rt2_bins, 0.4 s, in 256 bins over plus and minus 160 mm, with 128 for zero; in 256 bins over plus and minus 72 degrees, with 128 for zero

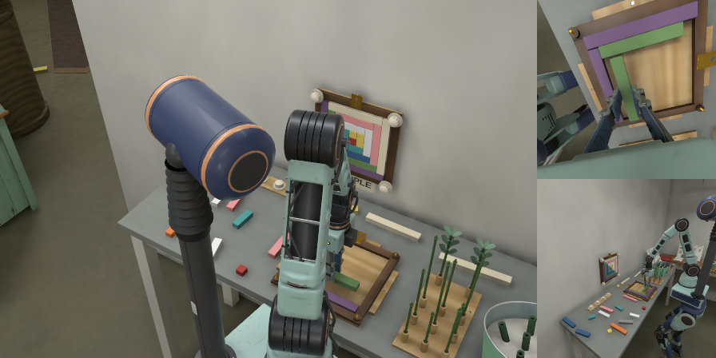R 339 148 70, 1 0 -100, 98 18 1, 22. Base. Camera -451 -405 1205, 54 53 -65, 68 -73 -3

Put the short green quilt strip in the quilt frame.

0 128 129 110 128 129 127 230 128 128 128
